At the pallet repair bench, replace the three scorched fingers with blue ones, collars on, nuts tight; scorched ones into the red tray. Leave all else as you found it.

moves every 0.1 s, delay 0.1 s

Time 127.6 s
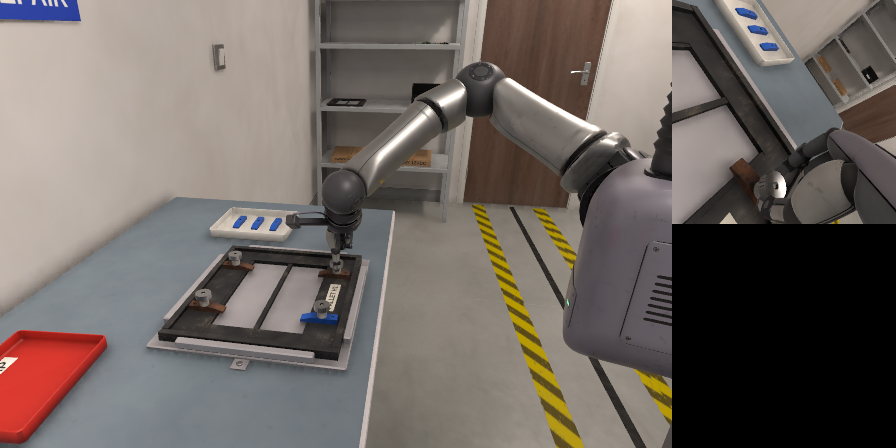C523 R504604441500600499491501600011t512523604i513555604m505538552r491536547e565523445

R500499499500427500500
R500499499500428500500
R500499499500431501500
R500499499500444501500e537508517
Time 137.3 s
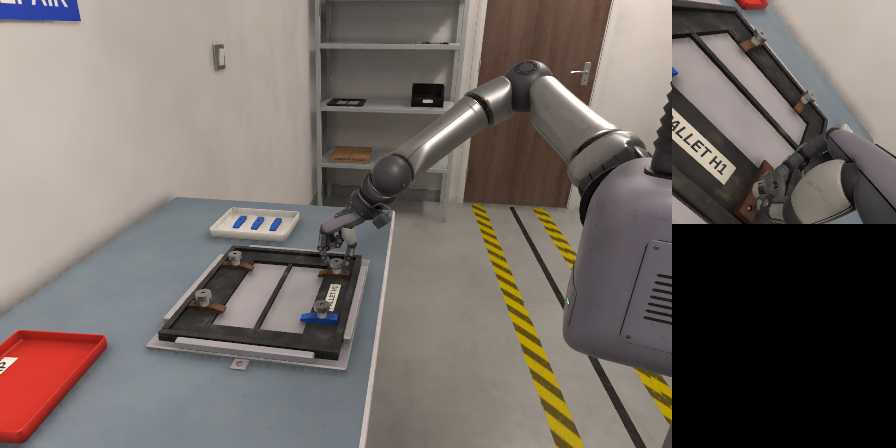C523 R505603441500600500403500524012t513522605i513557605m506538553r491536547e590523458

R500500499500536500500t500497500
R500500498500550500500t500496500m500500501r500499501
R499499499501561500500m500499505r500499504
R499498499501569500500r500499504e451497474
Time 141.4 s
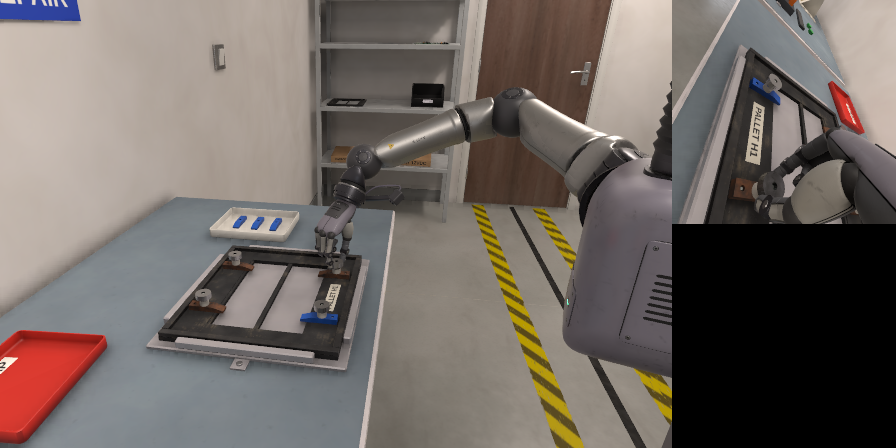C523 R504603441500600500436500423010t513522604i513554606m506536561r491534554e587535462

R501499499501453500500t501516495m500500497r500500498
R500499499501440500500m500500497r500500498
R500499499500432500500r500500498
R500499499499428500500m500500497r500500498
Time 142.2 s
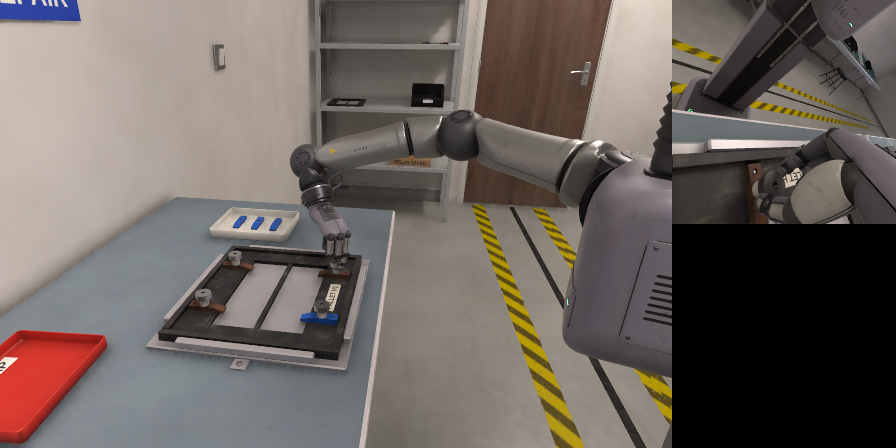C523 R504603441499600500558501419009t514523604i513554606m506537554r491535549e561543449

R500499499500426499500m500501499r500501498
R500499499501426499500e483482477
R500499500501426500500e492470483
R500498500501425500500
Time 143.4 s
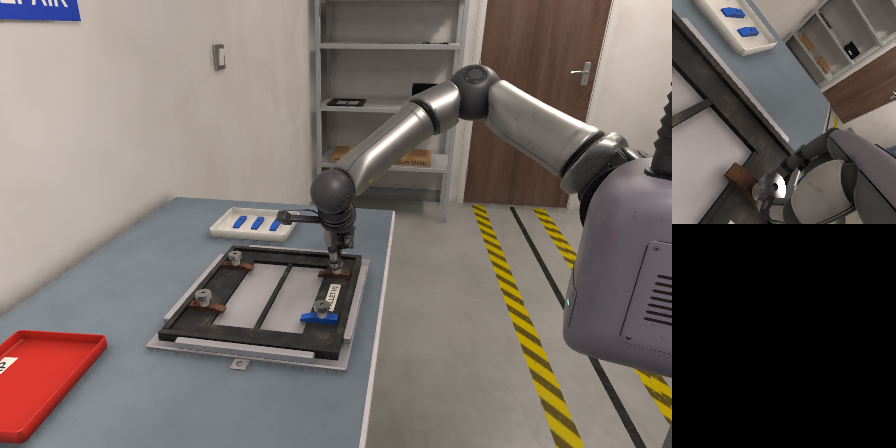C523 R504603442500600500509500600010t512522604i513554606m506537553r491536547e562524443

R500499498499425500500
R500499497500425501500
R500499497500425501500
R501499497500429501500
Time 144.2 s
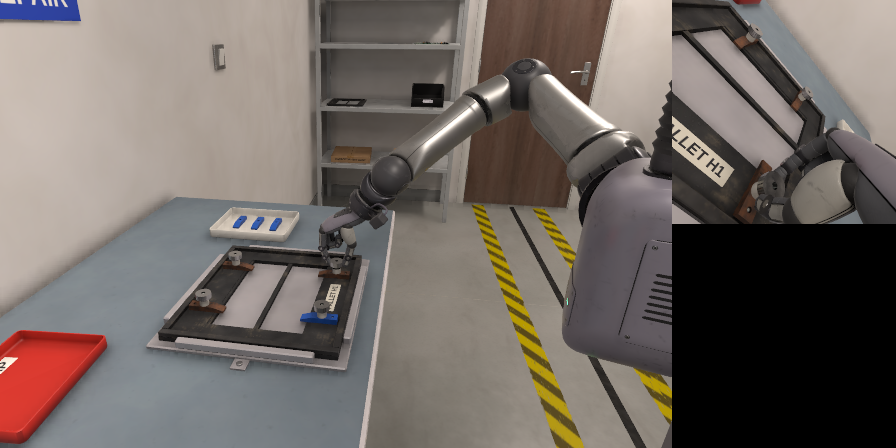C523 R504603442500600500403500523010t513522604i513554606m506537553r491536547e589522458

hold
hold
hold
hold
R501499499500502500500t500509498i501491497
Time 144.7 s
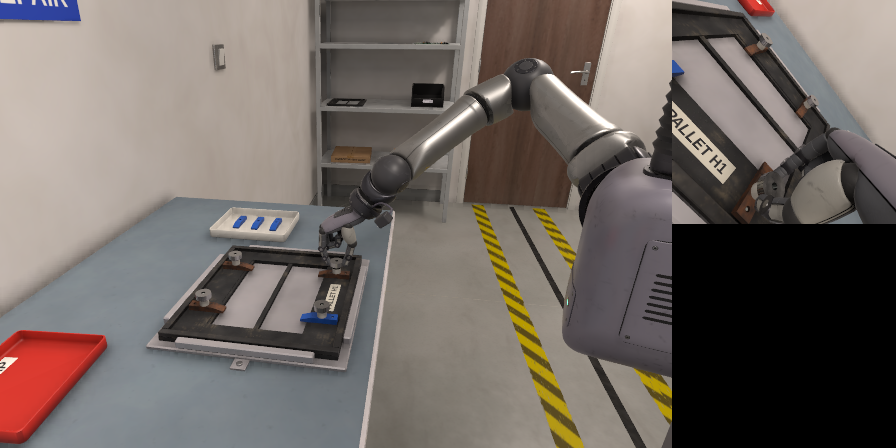C523 R504603441500600500402500518010t513522604i513553606m506537553r491536547e590522458

R501499499500505500500t500501500i500499500
R501499498500509500500t500498500i500501500
R501499499500513500500t500497500i500502500e497503500
R500500499500524500500t500496500i500503500
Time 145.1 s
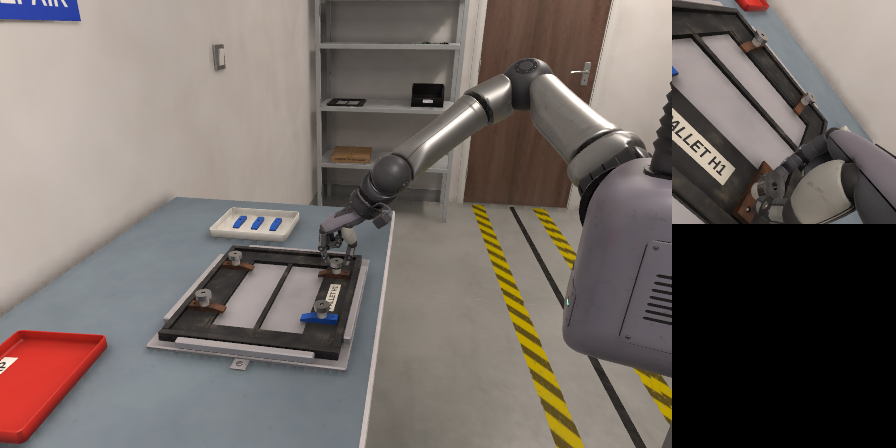C523 R504603441500600500403500523013t513521604i513556606m506537553r491536547e589522458

R500500499500536500500t500495500i500507500m500499502r500499502
R500499499500550500500t500497500i500506499m500500505r500499504
R499499499500562500500t500499500i500503499m500499506r500498505
R500499499500569500500m499500505r500499505
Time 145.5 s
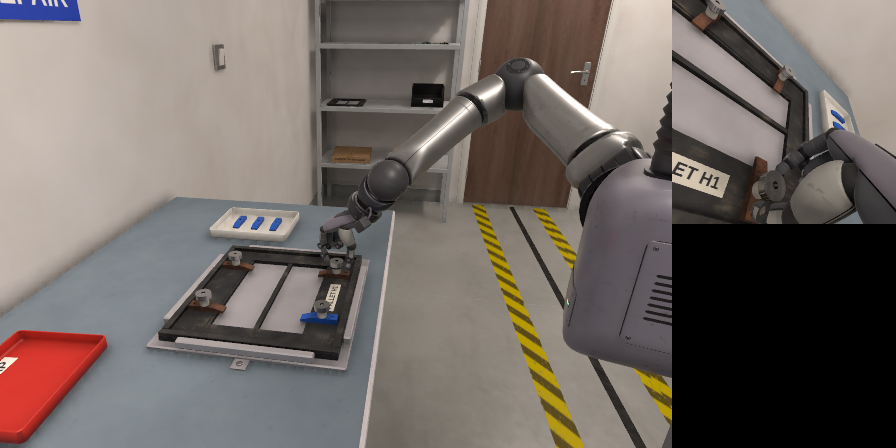C523 R505603441501600499420501559020t513516604i513562605m506537556r491535550e585522456

R500499498501573500500m499500504r500499504e449501472
R500499498501574500500m500500503
R501499498501574500500
R501499498501574500500r500500501
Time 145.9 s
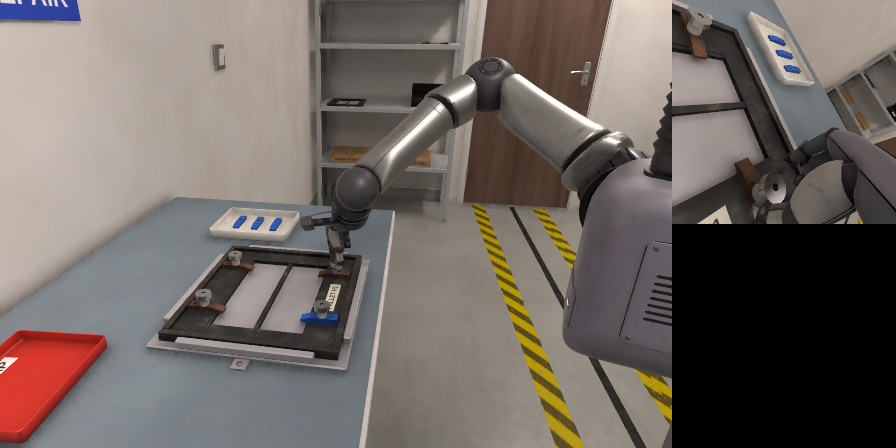C523 R504603442500600499486501599020t513517604i513562605m505536561r491534555e569521448

R501499498501574500500m500500501
R501499497501574500500
R501499498500574499500
R500499498500574500500
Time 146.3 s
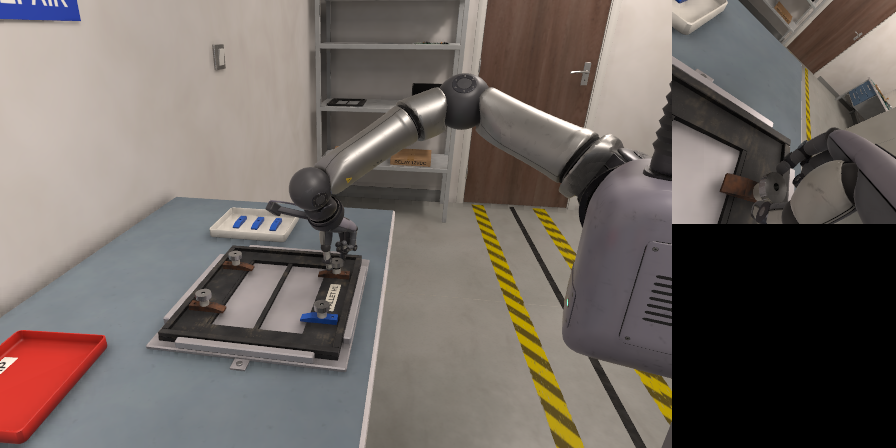C523 R504603442499600500563501578020t513517604i513562605m505536562r491534555e557527440

R500499498500574500500
R500499498500574500500
R501499499500574500500
R501499499500574500500
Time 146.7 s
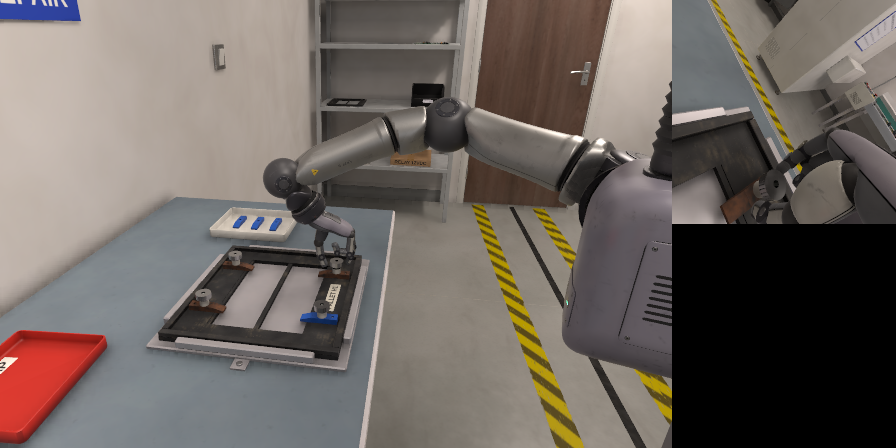C523 R504603441499600500600501508020t513517604i513562605m505536562r491534555e551536437

R501499500500574500500
R500499500500574499500
R500499500500574499500
R501499499499574499500e544500540
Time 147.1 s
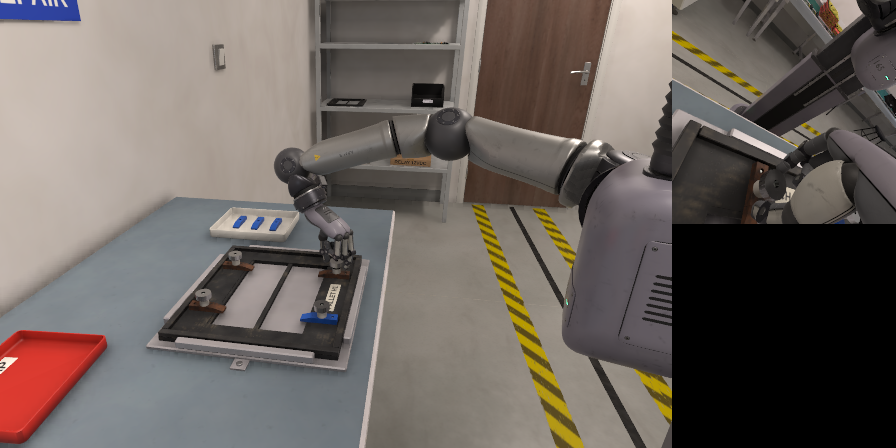C523 R504603441499600501574501433020t513517604i513562605m505536562r491534555e554541442

R501498499499574500500e555500544
R501497499499575500500
R500497499500575500500
R500497498500575500500
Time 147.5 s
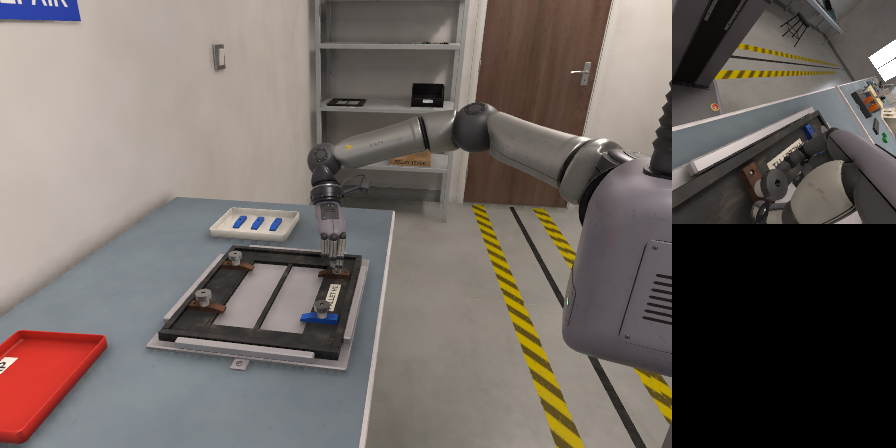C523 R504604442500600501502501400020t513517604i513562605m505536562r491534555e569541455

R501498497499572501500
R501497497499557501500
R500498497498540502500
R499498498499522501500
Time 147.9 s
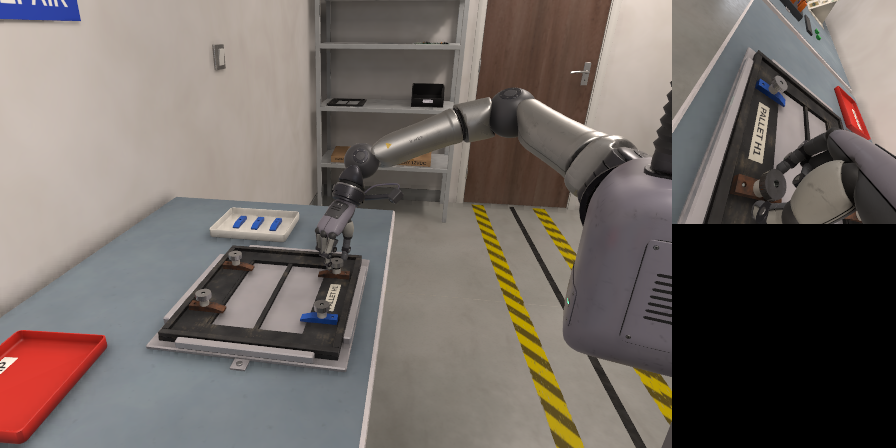C523 R505603442501600501435501424020t513517604i513562605m505536562r491534555e586535462

hold
R500499499
R500499499500501500500
hold
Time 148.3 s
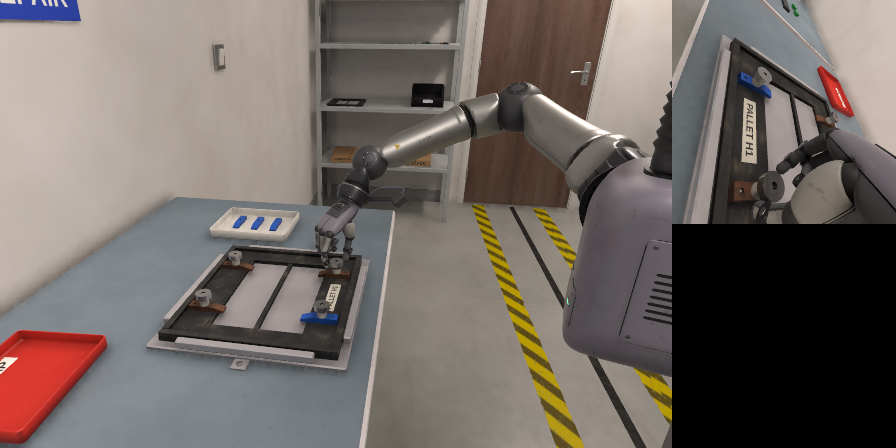C523 R504603441500600500425500434020t513517604i513562605m505536562r491534555e589533462

hold
R500500499500499500500t500505500i500496500
R500500499500497500500
R501500499500496500500t500505500i500496500
R500499499500495500500t500504500i500496500
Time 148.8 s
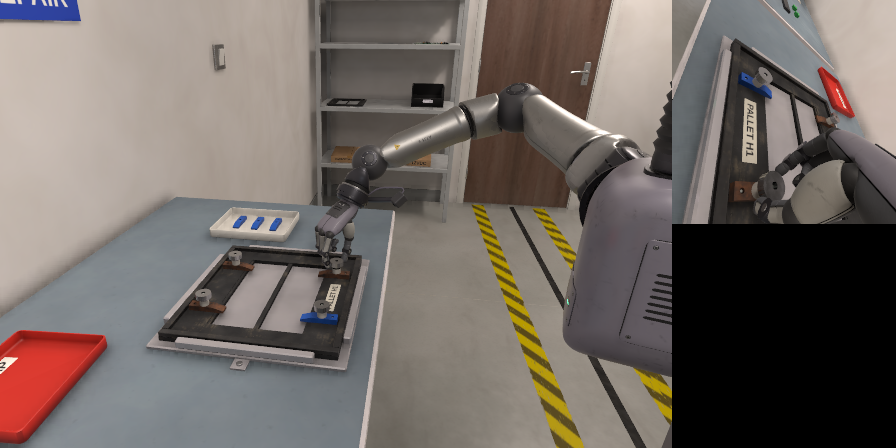C523 R504603441500600500426500433014t513520604i513559605m505536562r491534555e589533462

R500499499500495500500t500499500i500496500
R500499499500495500500i500498500
R500499499500493500500t500506499i501495499m500500499r500500499
R501499499500490500500t501514497i502490497m500500497r500500498
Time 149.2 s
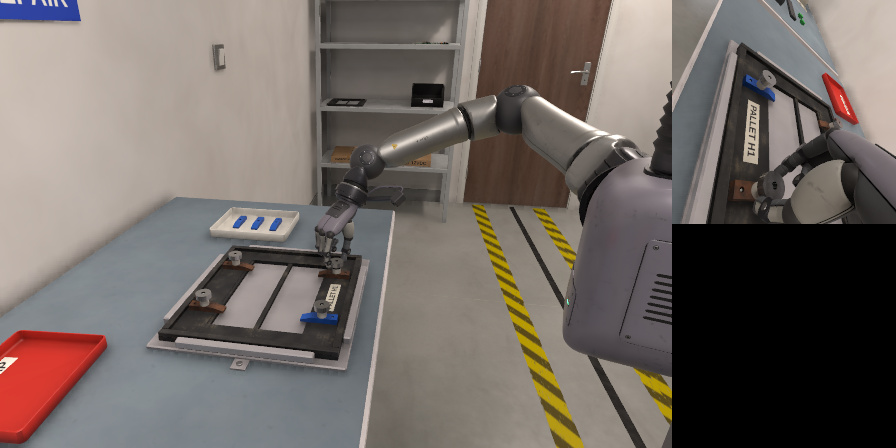C523 R504603441500600500430500429014t513520605i513557605m505536562r491534555e588534462

R500499499500482500500t501516496i502487496r500500497
R500499498501471500500t500514496m500500497
R500499499501456500500t500514496i501486496m500500497r500500498
R500499498500442500500i502485496r500500498
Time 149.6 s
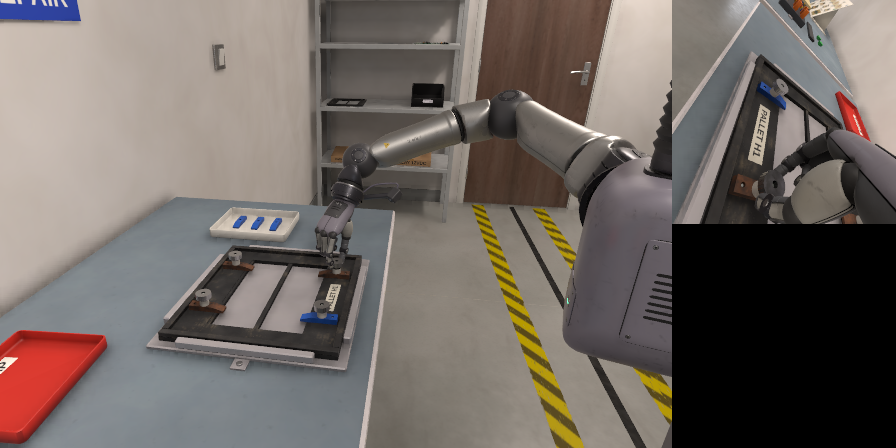C523 R504603441500600500447500415010t513523604i513556605m506536559r491534553e585536462

R500499499500433500500t500515496m500500497r500500498
R500499499499429500500i503484495r500500498
R500499499499428500500t501516495m500500497r500501498
R501499498499427500500i502483494r500501498
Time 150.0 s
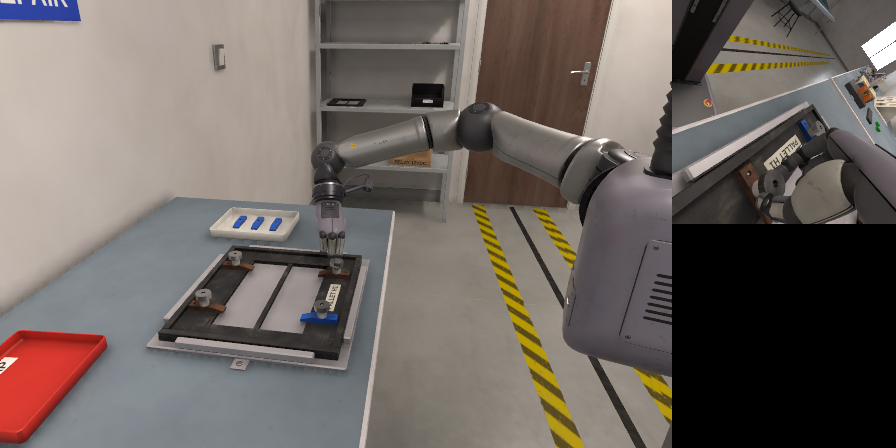C523 R504603441500600501515501401010t513524604i513556605m506536556r491534550e571541456

R501499498500427500500t501515495m500501498r500501498
R501499499500427500500
R500499499501427499500
R500499499501427499500i503484495r500501499e480487475
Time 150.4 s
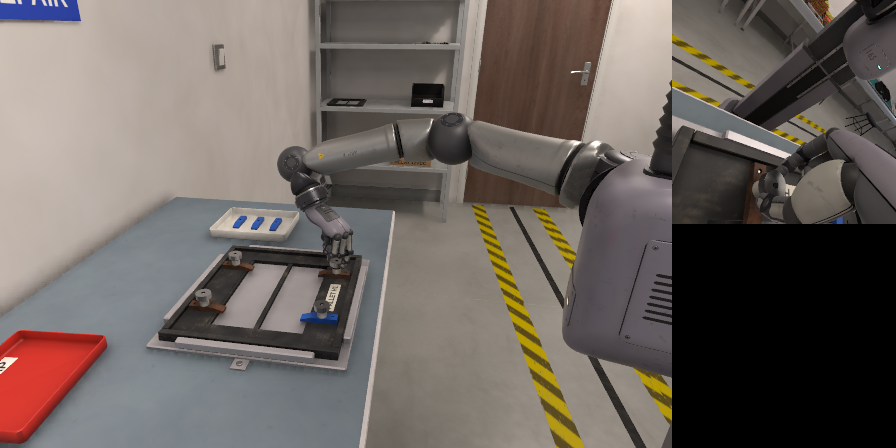C523 R504603441499600500581501442010t513524604i512556605m506537553r491535548e556544445

R500499499501427499500e489475480
R500499499500427499500
R500499500500427499500e505467494
R500499500500427499500
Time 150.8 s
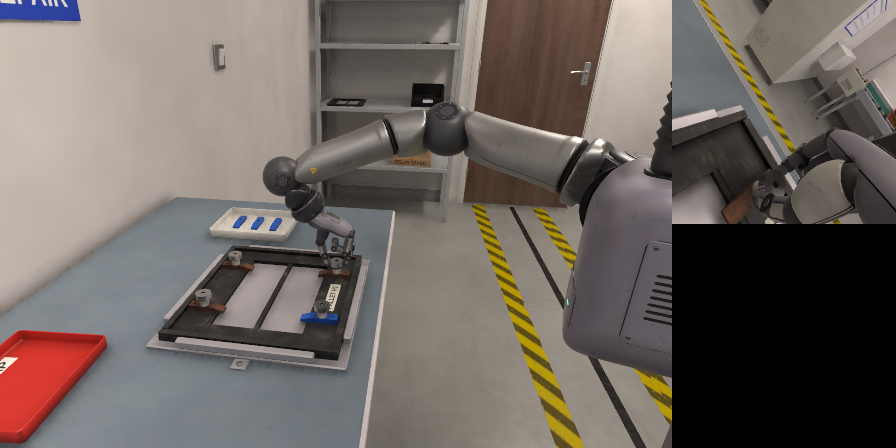C523 R504603441499600500598500518010t513524604i513556605m506537553r491536547e551538438

R500499500500427500500
R500499499500427500500
R500499499500427500500
R500499499500427500500
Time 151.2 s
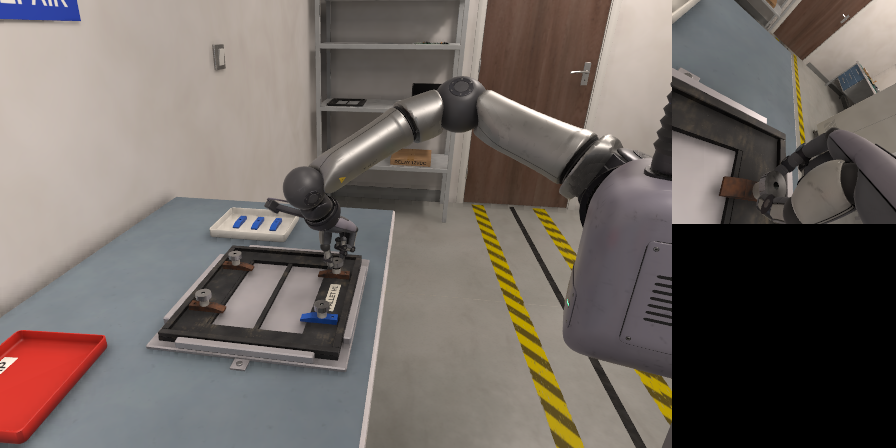C523 R504603441500600500564500577010t512524604i513556605m506537553r491536547e556528439

R500499499500427500500
R500499499500428499500
R500499499500428500500
R500499498500430500500t504517495
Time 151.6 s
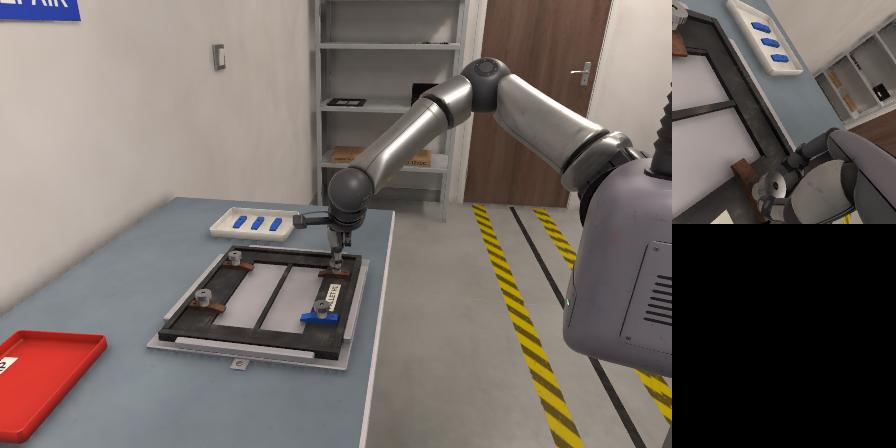C523 R504603442500600500479500598010t511523604i513555605m506537553r491536547e567522446

R501499498500443500500
R501499498501460500500
R500498498501478500500
R499497498
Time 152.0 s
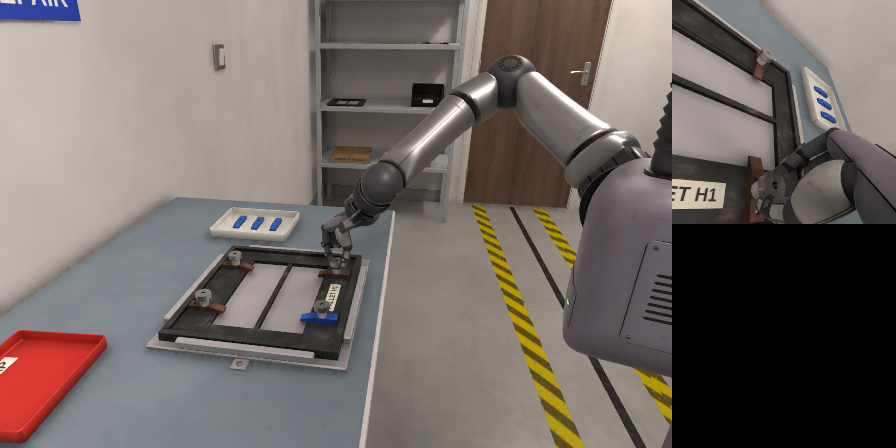C523 R505603441500600500428500569010t513523604i514555605m506537553r491536547e580521454

R500497499
hold
hold
hold
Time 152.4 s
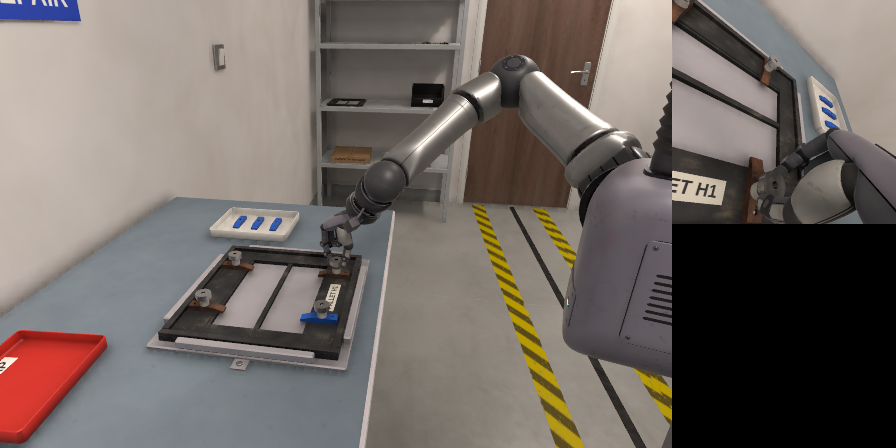C523 R504602441500600500424500565010t513523604i514555605m506537553r491536547e582521454

R500497499
R500494499
R500490499
R499488499
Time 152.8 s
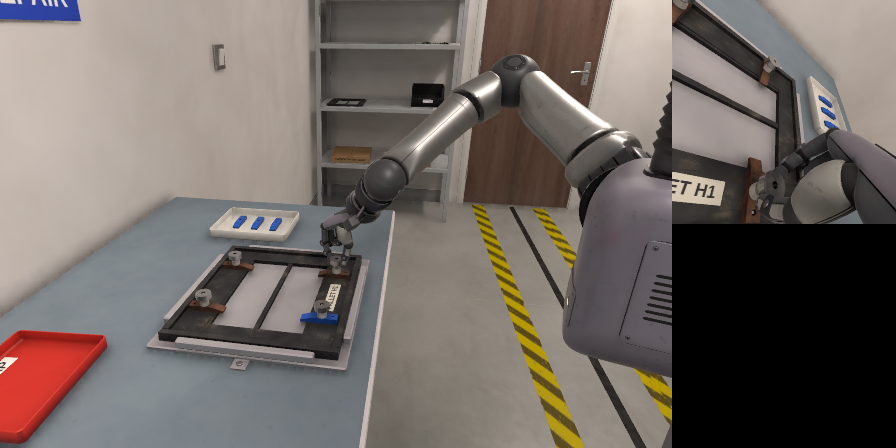C523 R504602441500600500424500565010t513523604i514555605m506537553r491536547e582520454

R496488497500502500500
R490490495500506500500
R480493491500511500500
R471498486500516500500
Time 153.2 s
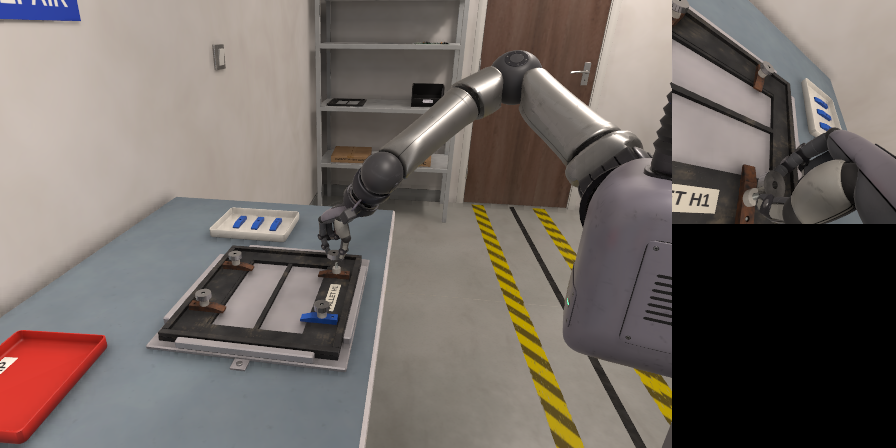C523 R503598441500600500427500568010t513523604i514555605m506537553r491536547e582519453

R465507484500520500500t504517495
R464516482500521500500
R469523485500518500500
R477526488500513501500
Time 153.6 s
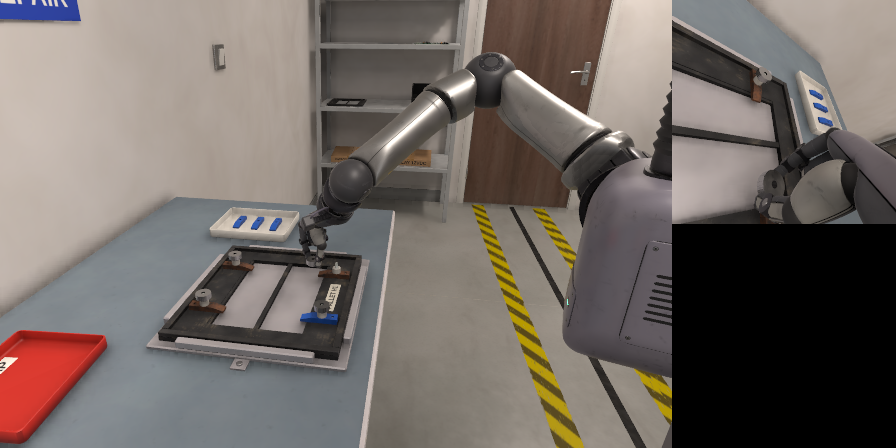C523 R492601436501600500442501582010t515523604i514555605m506537553r491536547e568519446

R487525492500508501500
R494521495
R498516498
R500511499
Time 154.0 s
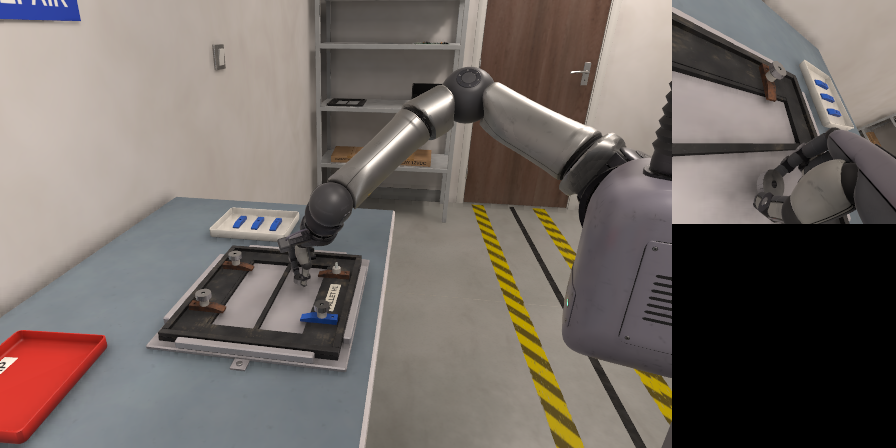C523 R488609434500600500450501587010t515523604i514555605m506537553r491536547e559525441

hold
hold
Rt500517495
hold
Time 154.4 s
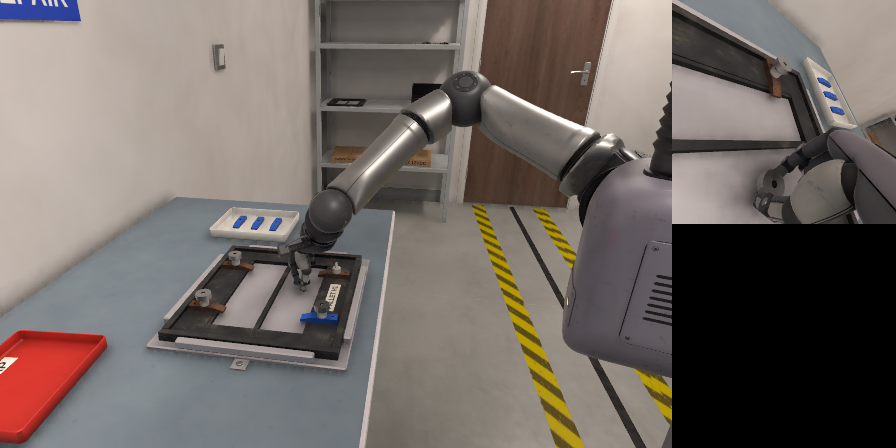C523 R488611434500600500450500587010t515523604i514555605m506537553r491536547e558526440

hold
Rt501508498i501492498
Rt501500500i500499500
Rt501499500i500501500
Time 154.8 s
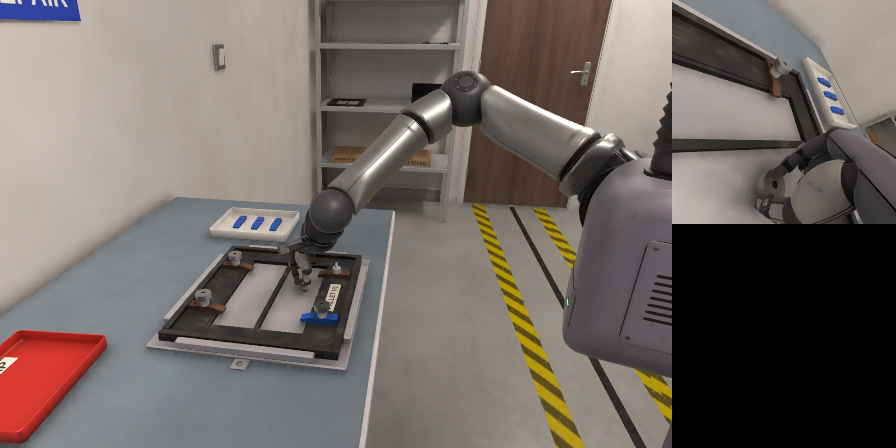C523 R488611434500600500450500587011t514523604i514555605m506537553r491536547e558526440

Rt501498500i500503500
Rt501497500i500504500
R500499499t500494500i500506500m500499502r500499502
Rt499495500m500500505r500499504
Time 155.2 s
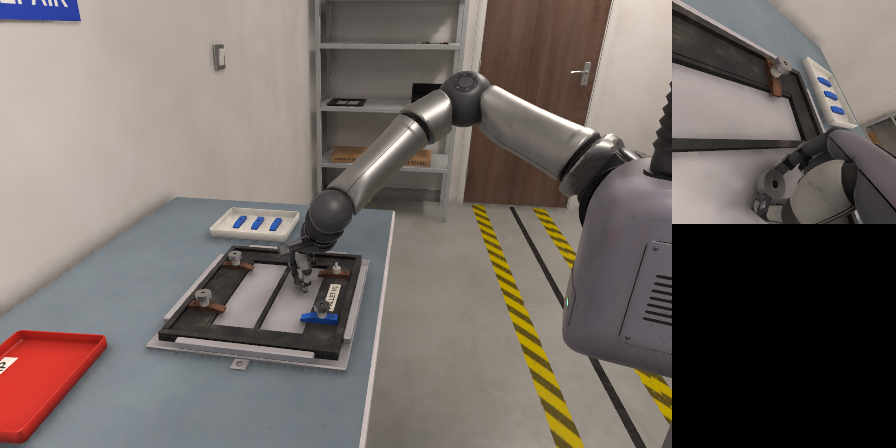C523 R488611434500600500450500587016t515520605i513559605m506537553r491536547e558526440

Rt498497500i499503500m500499506r500498505
Rm500500505r500499505
Rm500500504r500499504
hold
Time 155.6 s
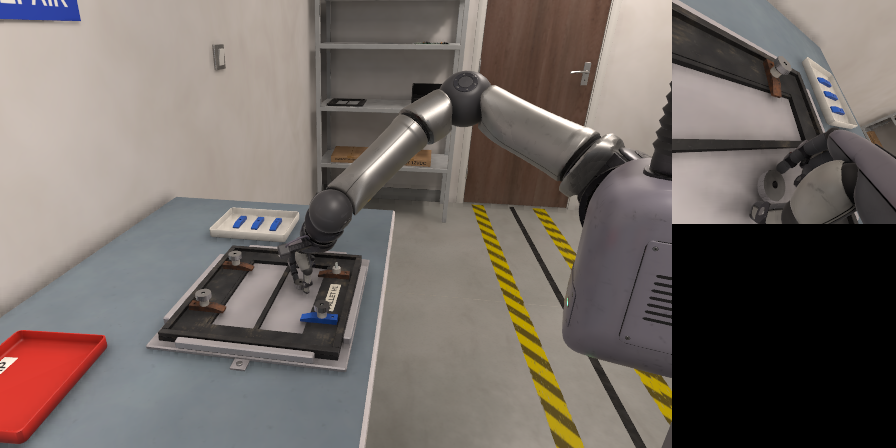C523 R488611434500600500450500587021t513516605i513563605m506536559r491534552e558526440

Rm500500502r500500502
hold
R500500499
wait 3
R501500499
R501501499
hold
hold
R500498499t499501500i500499500
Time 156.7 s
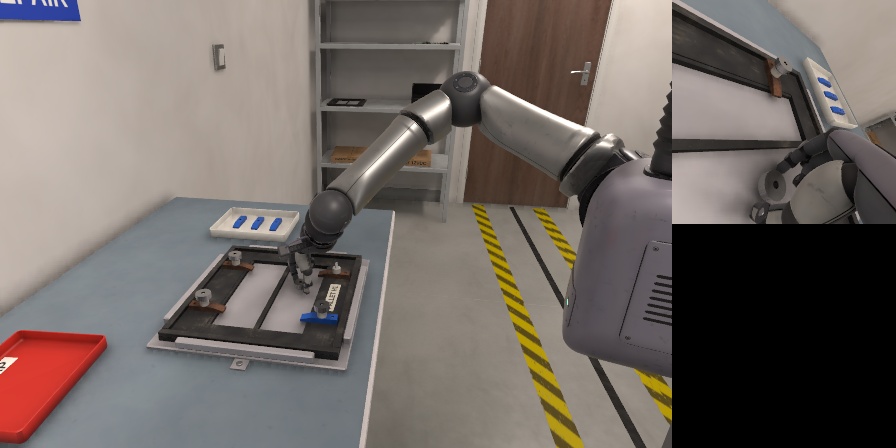C523 R488611434500600500450500587022t513515605i512563605m506536562r491534556e558526440

R500494499t500507499i501494499r500500499
R500488499t501513498i502487498m500500497r500500498
R501482500t500499500i500500501m499500500r501500500
R505475501500502500500t499496501i499505501m500500501r500500501
R511471503500506500500t499494501i499506501m500500502e514487506
